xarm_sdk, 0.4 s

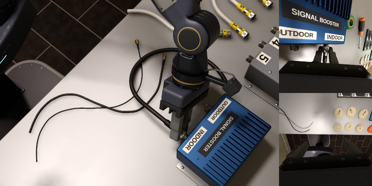R 376 -176 303, 0 0 -100, 0 -100 0, 110. L 642 149 44, 21 -56 -80, -9 -83 56, 19. Camera 753 -34 780, -29 26 -92, 81 58 -9
right.set_servo_cartesian([375.5, -176.1, 302.6, -180.0, 0.1, 0.1])
right.set_gripper_position(850)
left.set_servo_cartesian([642.3, 149.4, 43.8, 145.1, -13.1, 2.6])
left.set_gripper_position(149)

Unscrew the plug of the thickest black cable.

right.set_servo_cartesian([375.3, -175.9, 302.6, -180.0, 0.0, 0.1])
left.set_servo_cartesian([639.6, 150.3, 42.8, 128.9, -9.5, 5.4])
left.set_gripper_position(2)
